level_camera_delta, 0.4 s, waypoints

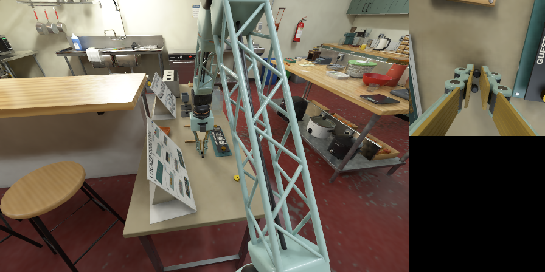R -14 649 751, 0 100 -1, 99 0 14, 13. Base. Head -31 36. Camera 680, 0 59 81, 100 0 0

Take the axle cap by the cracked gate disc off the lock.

R500506501501500500487 B500500500
